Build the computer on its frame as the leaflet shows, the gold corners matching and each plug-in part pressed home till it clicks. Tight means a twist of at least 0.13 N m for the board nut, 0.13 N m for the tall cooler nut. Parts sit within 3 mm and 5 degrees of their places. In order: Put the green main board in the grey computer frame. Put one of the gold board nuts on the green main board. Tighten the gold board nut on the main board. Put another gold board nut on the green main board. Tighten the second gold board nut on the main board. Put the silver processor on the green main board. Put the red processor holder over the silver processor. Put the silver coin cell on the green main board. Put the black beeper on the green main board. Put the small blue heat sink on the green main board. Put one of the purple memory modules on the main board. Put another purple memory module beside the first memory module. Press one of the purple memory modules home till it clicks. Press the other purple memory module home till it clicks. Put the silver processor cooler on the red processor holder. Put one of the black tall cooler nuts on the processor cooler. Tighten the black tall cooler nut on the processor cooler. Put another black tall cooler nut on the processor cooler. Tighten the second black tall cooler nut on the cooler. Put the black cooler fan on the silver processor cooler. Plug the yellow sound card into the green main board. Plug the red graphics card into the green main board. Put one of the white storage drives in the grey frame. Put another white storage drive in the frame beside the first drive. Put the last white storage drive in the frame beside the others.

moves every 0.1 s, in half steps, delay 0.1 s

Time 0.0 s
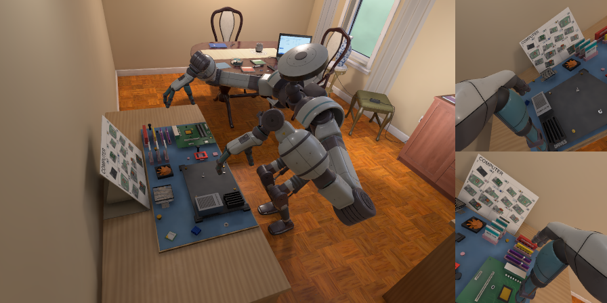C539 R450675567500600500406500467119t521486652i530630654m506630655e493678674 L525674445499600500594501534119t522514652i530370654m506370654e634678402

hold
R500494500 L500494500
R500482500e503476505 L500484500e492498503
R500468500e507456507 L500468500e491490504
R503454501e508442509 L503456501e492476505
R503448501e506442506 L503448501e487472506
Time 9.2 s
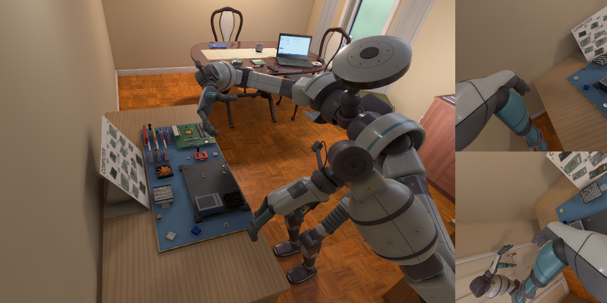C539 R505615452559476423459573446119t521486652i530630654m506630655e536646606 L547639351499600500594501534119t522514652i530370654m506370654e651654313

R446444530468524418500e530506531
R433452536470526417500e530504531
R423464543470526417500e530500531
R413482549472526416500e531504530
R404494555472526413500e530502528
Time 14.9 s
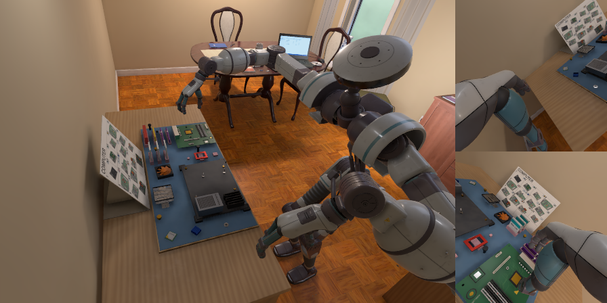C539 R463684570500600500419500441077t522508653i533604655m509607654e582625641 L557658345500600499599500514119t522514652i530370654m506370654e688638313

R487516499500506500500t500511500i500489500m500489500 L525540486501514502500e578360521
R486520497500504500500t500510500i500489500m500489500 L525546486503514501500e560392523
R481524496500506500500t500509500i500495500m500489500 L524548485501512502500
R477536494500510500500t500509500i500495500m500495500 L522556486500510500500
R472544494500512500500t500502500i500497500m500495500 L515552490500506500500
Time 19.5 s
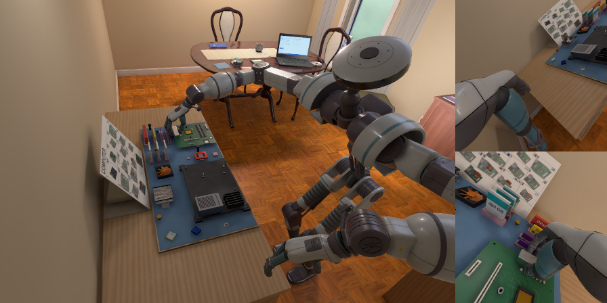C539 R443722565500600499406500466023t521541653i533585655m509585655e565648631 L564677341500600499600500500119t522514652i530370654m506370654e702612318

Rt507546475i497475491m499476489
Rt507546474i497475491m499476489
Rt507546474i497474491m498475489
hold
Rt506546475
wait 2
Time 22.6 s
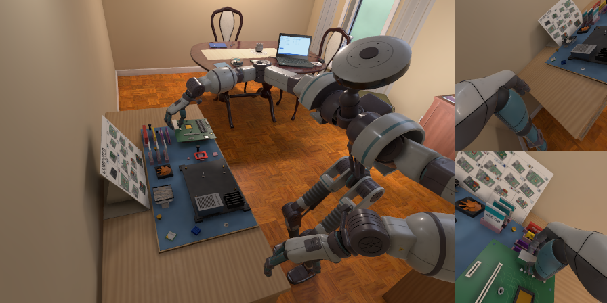C539 R445710562500600499404500472019t522543652i533583654m510583654e566645632 L564677341500600499600500500119t522514652i530370654m506370654e702612318

R554492425501550497500 L502500499
R563492414501560497500
R563492414501562497500
R563494414502560496500
R564494415502560496500
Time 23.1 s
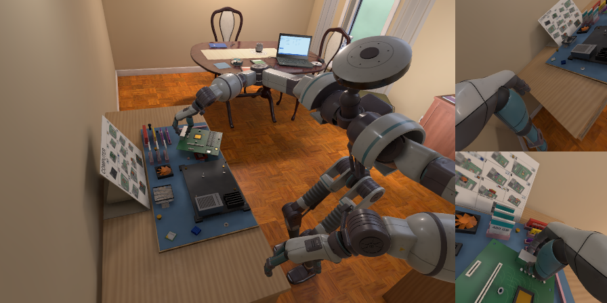C539 R460709542501600498402501521019t522543652i533583654m510583654e561652627 L565677341500600499600500500119t522514652i530370654m506370654e702612318

R563496414501560497500
R563496414501560497500
R565500413501560494500
R562502415501558494500e429564405
R549502432501544494500e435504432
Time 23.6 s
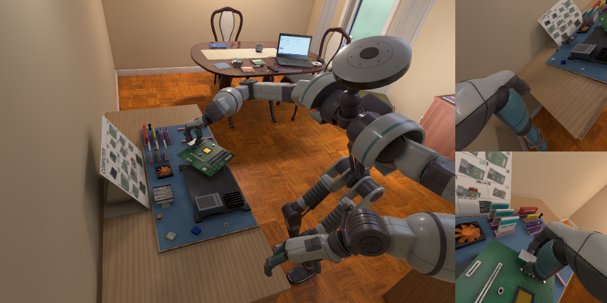C539 R476709520500600497426502567019t522543652i533583654m510583654e545670608 L565677341500600499600500500119t522514652i530370654m506370654e702612318

R533498455500528496500e445446466
R524498470500522496500e452424481
R523498473500520496500e455426479
R522498471500520496500e458436472
R523500469498520497500e463438472
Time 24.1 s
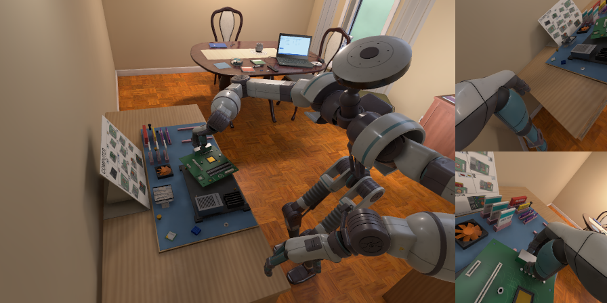C539 R484709511500600497443502582019t522543652i533583654m510583654e533655600 L565677341500600499600500500119t522514652i530370654m506370654e702612318

R527502461498526497500t506547474i498476491e456434457
R534502454498532497500e451430446
R533500455498532497500e456444447
R526500467498524497500e470464457
R514500481498514497500e485484476
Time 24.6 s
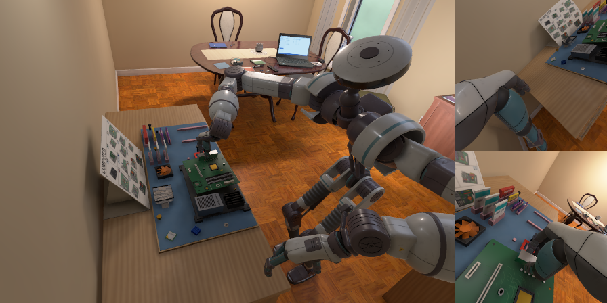C539 R491710501500600496465503593019t522543653i535582654m510583654e522641588 L565677340500600499600500500119t522514652i530370654m506370654e702612318

R506498494e495492492 L501498502
R502498499499500498500
hold
hold
R500496500497500499500
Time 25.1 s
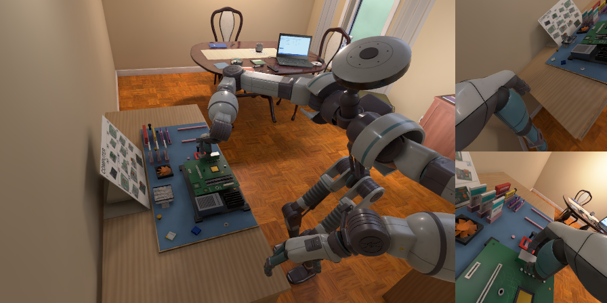C539 R492711500500600497466503594019t522543653i535582654m510583654e521640586 L565676341500600499600500500119t522514652i530370654m506370654e702611318

hold
R498500501496504498500e501494502
R498504501495508496500e500488500
R500504500495506496500e499484498
R500504500e499484498
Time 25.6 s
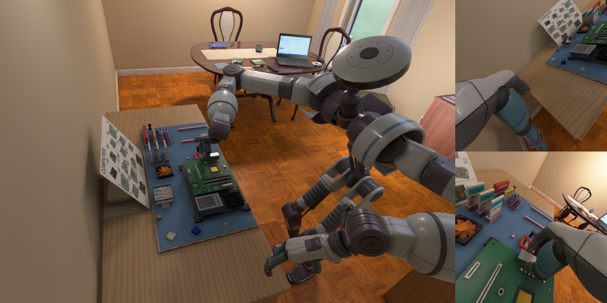C539 R491712500502600495470506595019t522543653i535582654m510583654e521639586 L565677341500600499600500500119t522514652i530370654m506370654e702611318

R500504500e499484498
R500502500e499482498
R503504501e499486498
R500504500e499488498
R500506500e500494500
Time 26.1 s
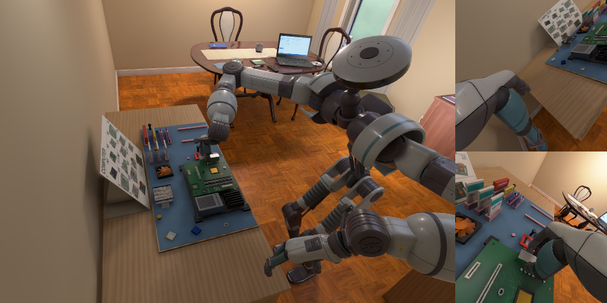C539 R491713500502600495470506595019t522543653i535582654m510583654e520635585 L565677341500600499600500500119t522514652i530370654m506370654e702611318

R501508502t507548473i496477492e500498496
hold
hold
hold
hold
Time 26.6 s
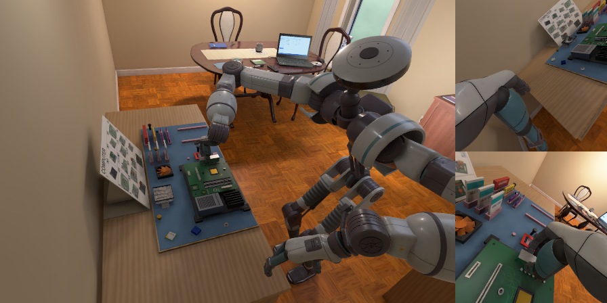C539 R492715501502600495470506595019t522543653i534582654m510583654e520635585 L565677341500600499600500500119t522514652i530370654m506370654e702611318

R500498500
R501500502498498501500
hold
R501500502
R500502500497500499500
R500504500
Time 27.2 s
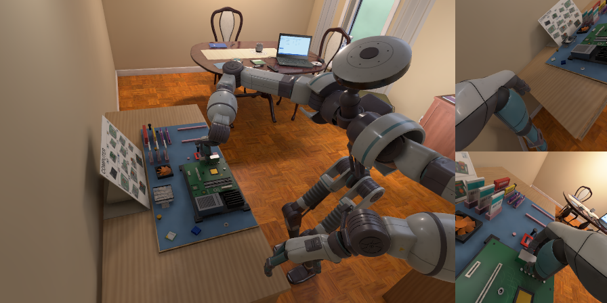C539 R492715501501600495469505595019t522543653i534582654m510583654e520635586 L565677341500600499600500500119t522514652i530370654m506370654e702611318

R500506500
R500506500
R500506500
R500504500
R500504500
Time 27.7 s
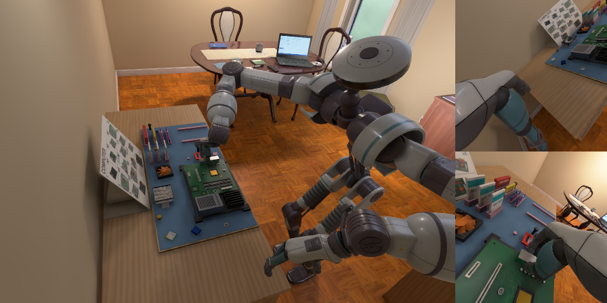C539 R491718501501600494469506595019t522543653i534582654m510583654e520636585 L565677341500600499600500500119t522514652i530370654m506370654e702611318

R500504500
R500504500
R501502502
hold
hold
R502498499
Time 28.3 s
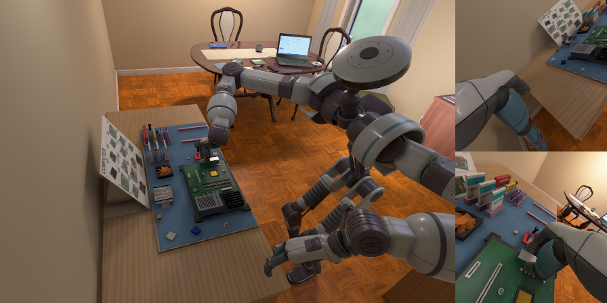C539 R492719501501600494469506595019t522543653i534582654m510583654e520637585 L565677341500600499600500500119t522514652i530370654m506370654e702611318

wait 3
R500500500
hold
Rt508548473
hold
hold
R500502500500500500500t504526490i499488497m498488496
Rt499500500i500499500m500499500
Rt500499500i500501500m500501500
hold
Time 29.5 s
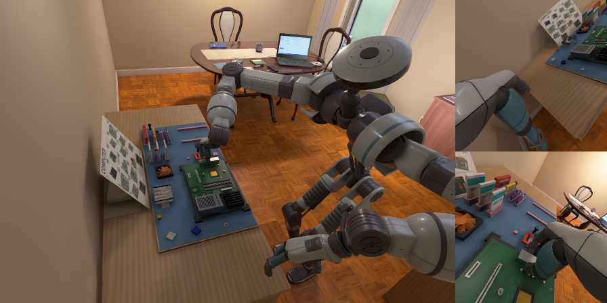C539 R492719501501600495469505595023t522540653i534583654m510584654e520637585 L565677341500600499600500500119t522514652i530370654m506370654e702611318

Rt500501499i500501500m500501500
R500502500t500500499i500501500m500501500
Rt500496500i500505500m500505500
Rt500490500i499508500m500507500
Rt500489500m499505500
Rt500493500i500502500m499501500
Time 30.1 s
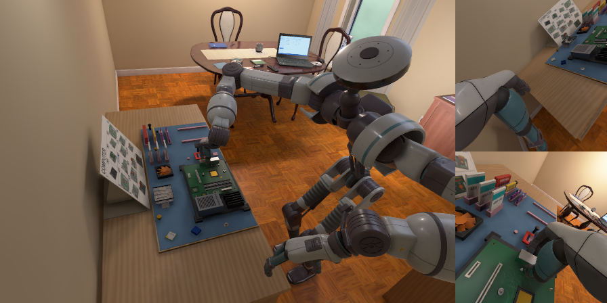C539 R492719501501600494469506595036t522534653i534590654m510590654e520637585 L565677341500600499600500500119t522514652i530370654m506370654e702611318

R500496500i500499500
R500486500i500497501m500498501
R500472500m500497501
R500458500i500497500m500497500e500470504
R500460500i500497500m500497500e499462503
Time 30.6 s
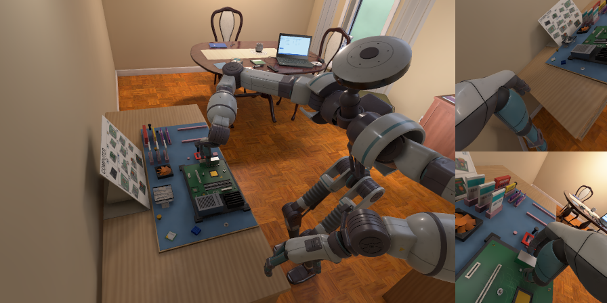C539 R492715501501600494469506595039t521529653i533589655m509589655e521634586 L565677341500600499600500500119t522514652i530370654m506370654e702611318

hold
R500496500
hold
hold
hold
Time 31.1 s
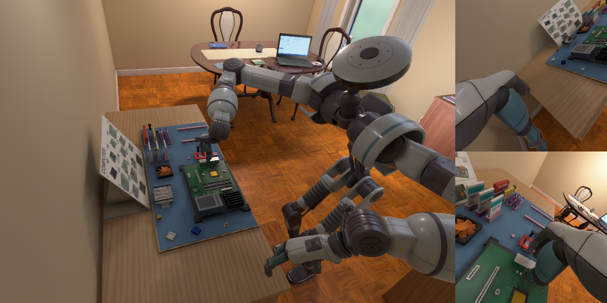C539 R492711501501600494469506595037t521529653i533587655m509586655e520631586 L565677341500600499600500500119t522514652i530370654m506370654e702611318

hold
Rt500496501i500506501m499495497
Rt499483503i496520503m498479483
Rt500468502i495534501m498471463
Rt501464498i492534497m500475452
Rt501474496i493522495m501491462
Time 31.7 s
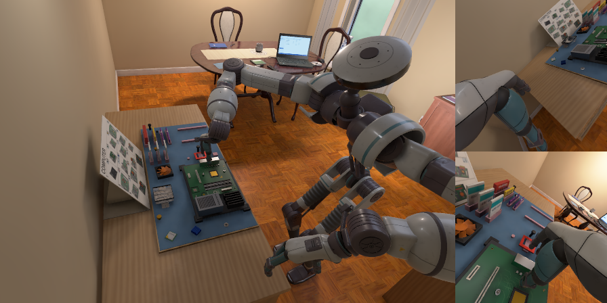C539 R492711501501600494469506595069t521499655i528620656m507556618e520631586 L565677341500600499600500500119t522514652i530370654m506370654e702611318

Ri493510497m501498476
hold
Rm500499495
R499500498t500502501i499498501
R494498487500498500500t500506502i500496501e492484484
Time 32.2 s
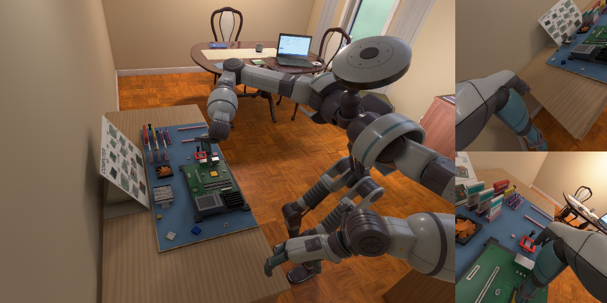C539 R491711501501600494469506595083t522487652i521626654m508554593e520631586 L565677341500600499600500500119t522514652i530370654m506370654e702611318

R486496475500494500500t500509501i500493500e485466469
R474494452501488502500t500511500i500491500e477468453
R465492432501482502500t500510500i500490500
R459490422501480502500t500510500i500490500
R459490422500482500500t500510500i500489500
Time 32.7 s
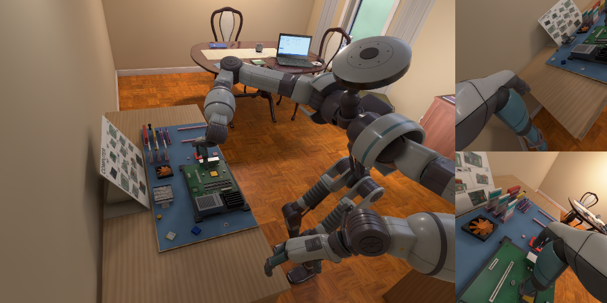C539 R485710488501600495458505591061t522502653i522612655m508554593e515626573 L565677341500600499600500500119t522514652i530370654m506370654e702612318

R458492425500482500500t500510499i500489494
R458490425501480502500t500510495i501490489e479488435
R459490422501480502500t501511488i502491485e480488429
R459488422501480502500t502511483i503491486e484488434
R460494423499480503500t502507485i502491491e485496433
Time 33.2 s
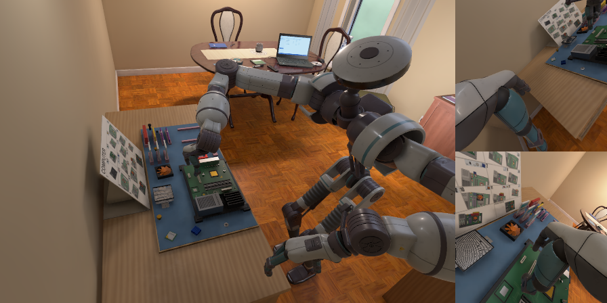C539 R474707467502600497444504582033t523520642i524593639m508554593e509624555 L565677341500600499600500500119t522514652i530370654m506370654e702611318

R458494425499480503500t501507491i502490496e489492438
R458498425499482503500t500508496i501494499
R457498423499482503500t500510499i501495500
R460508423499480503500i500496501
R459512422499480503500t500502500i500496500e495504434
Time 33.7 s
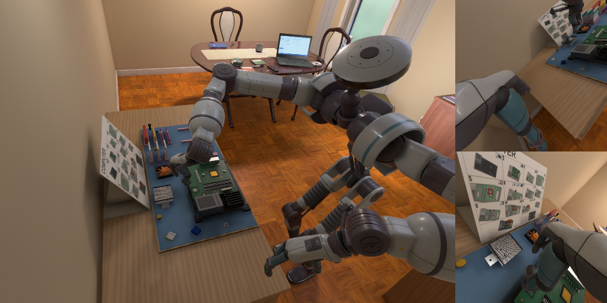C539 R463706447502600498430502572016t524532633i526583635m508554593e507624538 L565677341500600499600500500119t522514652i530370654m506370654e702611318

R460520423499480503500t500501500i500497500
R457524423499480503500t500501500
R458538425499482503500t500503500
R458546425499482503500t500500499i500498499m500500499
R463556431499482503500t500502499i500496499m500500497
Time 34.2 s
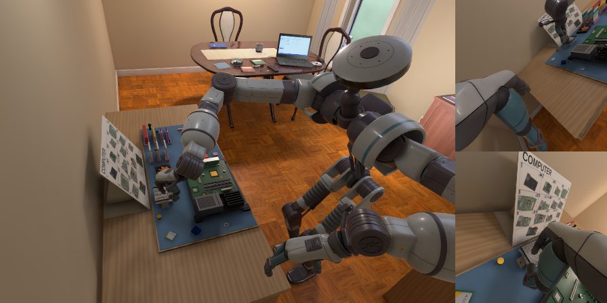C539 R453714427501600499419501559012t524535633i526580635m508554593e507629519 L565677341500600499600500500119t522514652i530370654m506370654e702611318

R469558441499484503500t500501500i500500501m501500500
R478552459499490503500t500502500i500499500m501500500
R486536475498494504500i500502500m500500502
R493518490
R496506498498498501500
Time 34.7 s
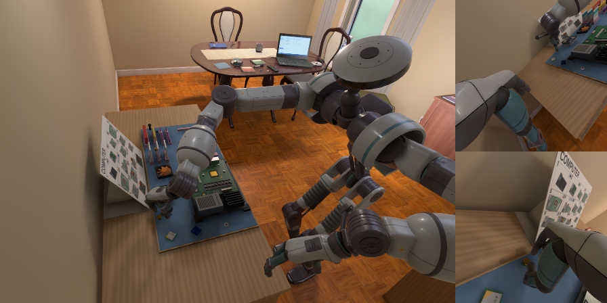C539 R448725417500600499414500551010t524537633i526580635m509554593e508637508 L565677341500600499600500500119t522514652i530370654m506370654e702611318

hold
R501502502
hold
R500512500
R497520499
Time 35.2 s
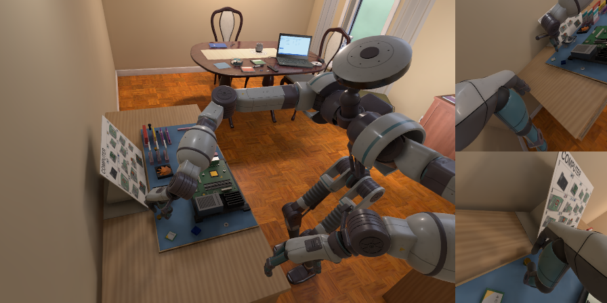C539 R448725417500600499414501551010t524537633i526580635m508554593e508638509 L565677341500600499600500500119t522514652i530370654m506370654e702611318

R498522501
R498514501
R500508500
R500506500
hold
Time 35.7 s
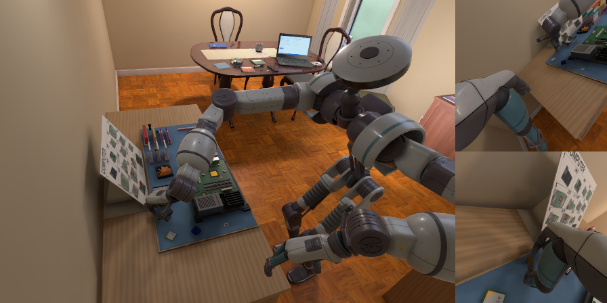C539 R448729417500600499414501551010t524537633i526580635m508554593e509640508 L565677341500600499600500500119t522514652i530370654m506370654e702611318

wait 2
Rt500503500i500497500
Rt500504501i500496501
Ri500496501
Rt500503500i501495500
Ri501494500
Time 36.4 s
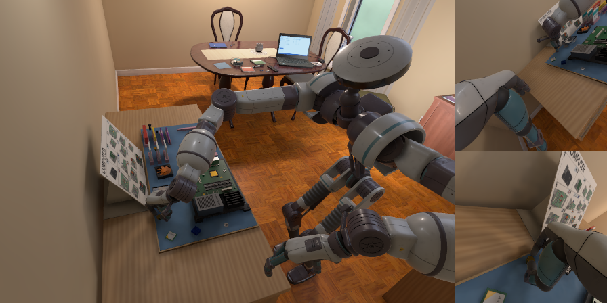C539 R448729417500600499414501551004t524541633i526575636m508554593e509640508 L565677341500600499600500500119t522514652i530370654m506370654e702611318

Rt500503500i501494500
Rt500500499i500499499m500500499
Rt500504497i500497497m500500497
Rt501506496i501495496m500499496
Rm500500496
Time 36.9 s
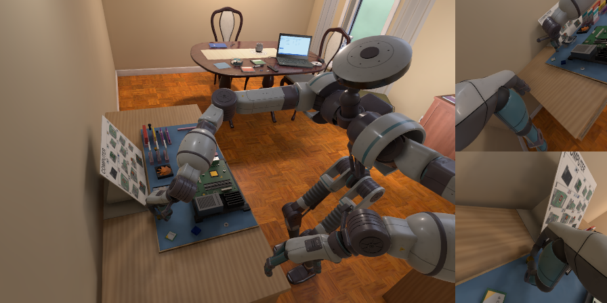C539 R448729417500600499414501551003t524540633i527574635m508554590e509640508 L565677341500600499600500500119t522514652i530370654m506370654e702611318

Rt501505498i501495498m500500496
Rt500504499i500497499m500500496
Rm500500496
Rm500500496
hold
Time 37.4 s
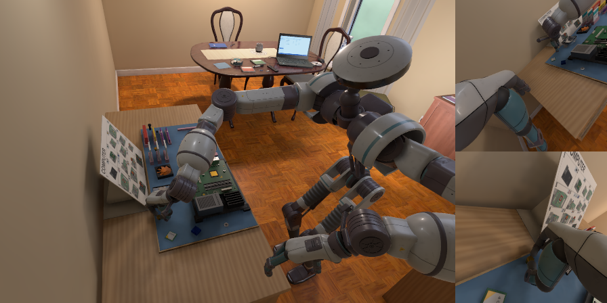C539 R448729417500600499414501551003t524540633i527574635m509554584e509640508 L565677341500600499600500500119t522514652i530370654m506370654e702611318

Rm500501497
hold
R500498500
R500492500
R509480506500496500500
R521468517500488500500
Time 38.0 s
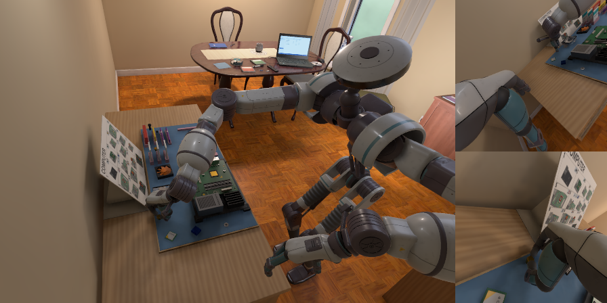C539 R448728417500600499414501551003t524541633i527574636m509555581e508639509 L565677341500600499600500500119t522514652i530370654m506370654e702611318

R546458537500474500500e488456581
R574450559500458500500e488444622
R595450577500448500500e496442648
R605458585499442498500t501504498i501496498e507452658
R600474581499444498500t501505498i501495498m500500499e515466645
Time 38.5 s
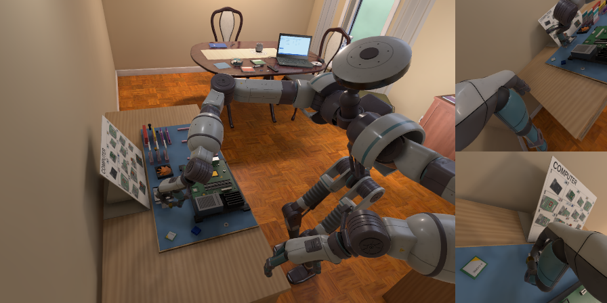C539 R464717431499600499402499521003t524541633i527574636m509555581e507627539 L565676341500600499600500499119t522514652i530370654m506370654e702611318

R592500572501450497500t501506497i501494497m500501498e520484623
R572518556501460497500e519498592
R548524538500472496500t501507497i501493497
R530528524500484496500m500500499
R513514509501492497500i501494497
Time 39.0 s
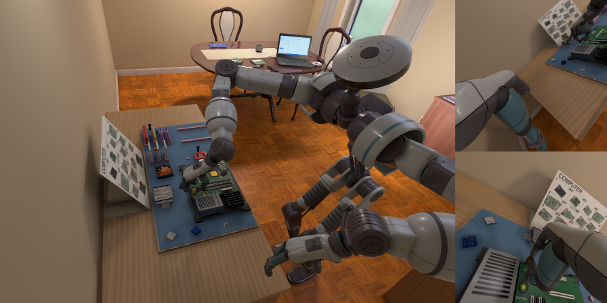C539 R483719446500600499401500485004t524541633i527574636m509556579e511626561 L565677341500600499600500500119t522514652i530370654m506370654e702611318

Rt501504498i501496498
Rt501503498i501497498
Rm500499502
hold
R497506499i500497499
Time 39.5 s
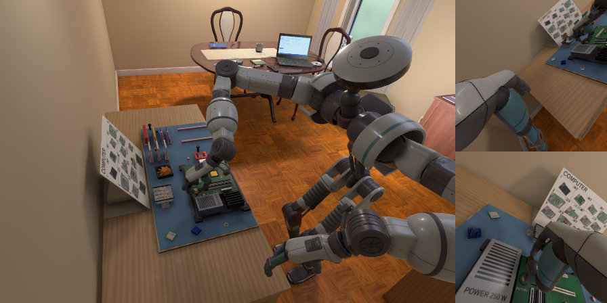C539 R484720446501600499401501483004t525540633i527574635m509555580e511626561 L565677341500600499600500500119t522514652i530370654m506370654e702611318

R497510499
R498510501
R500506500
R500506500
R500506500
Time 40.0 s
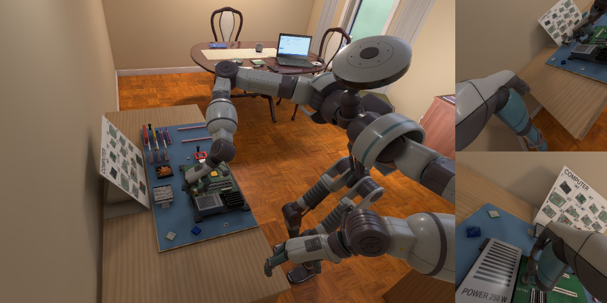C539 R483722446501600499401501483003t525540633i527574636m509555581e511628561 L565677341500600499600500500119t522514652i530370654m506370654e702611318

R500506500
R500504500
Ri501496498m500500501
Rt500503499
Rt500504499
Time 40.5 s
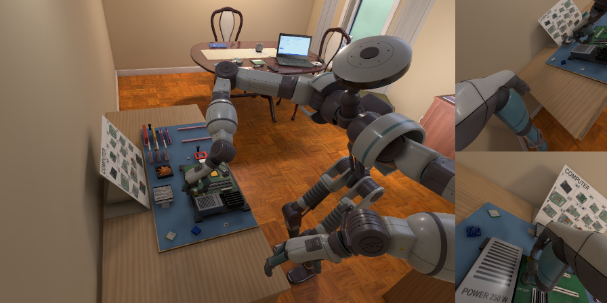C539 R483722446501600499401500483004t525540633i527573635m509555581e511628561 L565677341500600499600500500119t522514652i530370654m506370654e702611318

Rt500505498m500501499
Rt500503499i500498499m500500499
Rt500501500i500499500m500499500
Rt500499500i500501500m500499501
hold
R500502500t500498500i500502500
Ri500502500
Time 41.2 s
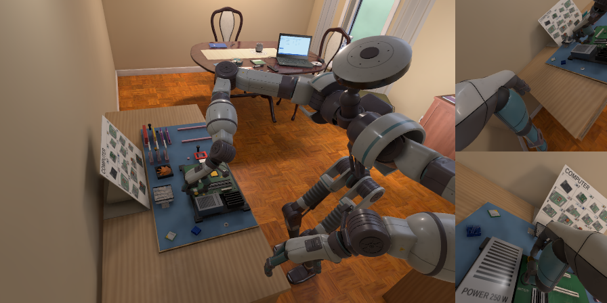C539 R483723446501600499401501483005t524539633i527574635m509554582e511628561 L565677341500600499600500500119t522514652i530370654m506370654e702611318

Rt500496500i499505500m500500501
Rt500498500m500500506
Rm500500508
Rm500500507
R500494500m500500505
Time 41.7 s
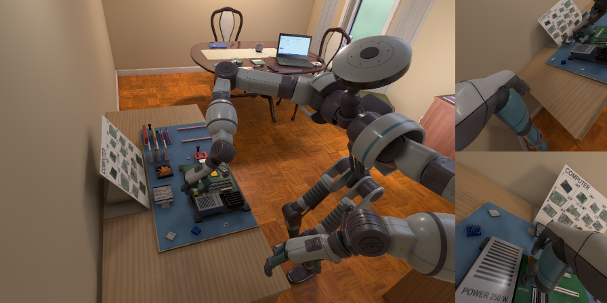C539 R483723446501600499401501483010t524536633i526579635m509554588e511628561 L565677341500600499600500500119t522514652i530370654m506370654e702611318

R500484500m500500503
R500478500m500500502e501482497
hold
Rm500500501
R500502500
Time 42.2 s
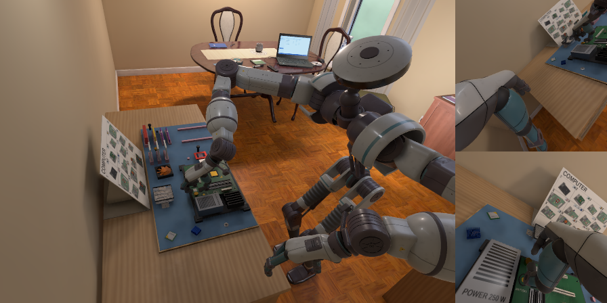C539 R483719446501600499401500483010t524536633i526579635m509554592e511626561 L565676341500600499600500500119t522514652i530370654m506370654e702611318

R500500500
R500492500t500497500i500503500
R500478500t500494500i499507500
R502464499501502497500t500491501i499510500
R502460496503506493500t500489502i499511501
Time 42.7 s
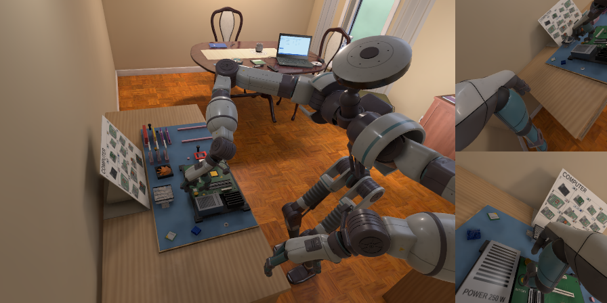C539 R483717446501600499401501483016t524532633i525584635m509554593e511624562 L565677341500600499600500500119t522514652i530370654m506370654e702611318

R504462488503514486500t497489507i498511506
R507472481502522477500t496489512i497510512e492480462
R511486476500530471500t498489515i497510516
R511500474501532468500t499490513i498508512
R511510476499530469500t502494507i500505506
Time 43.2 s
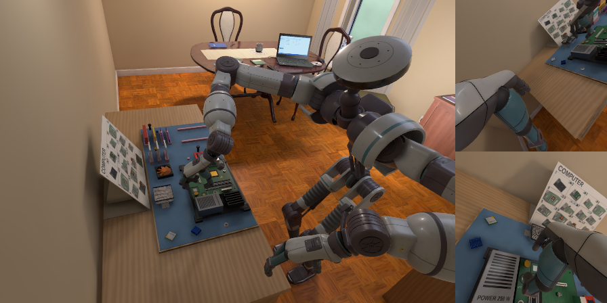C539 R486710442518598499402518501044t521514648i521603651m509554593e509621554 L565677341500600499600500500119t522514652i530370654m506370654e702611318

R509518480499526472500t501497503i500502502
R507522486498522478500t502499501
R505520490497514485500
R510518501498508494500t499500500
R519516514499504498500e502502511
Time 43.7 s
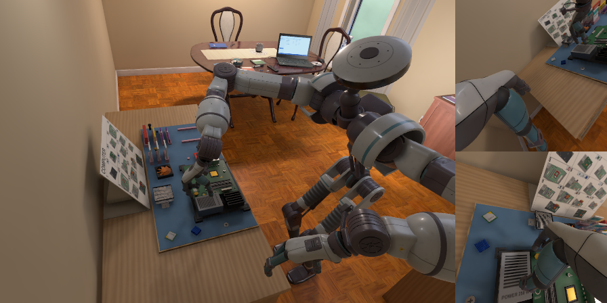C539 R489714438537593492409537519050t523510654i521606655m509554593e508626550 L565677341500600499600500500119t522514652i530370654m506370654e702611318

R521514522
R511506521
R503502519
R500504522
R504504524i496497500
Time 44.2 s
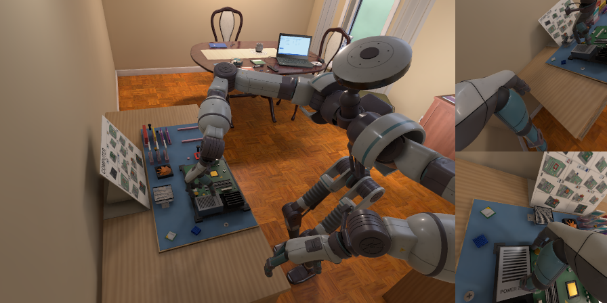C539 R491716441536593491409537519051t521510654i524609655m509554593e509626554 L565677340500600499600500500119t522514652i530370654m506370654e702611318

R509504525
R515502519i496492500
R519500514i498490500
R516498514i500489500
R507492522i501489500
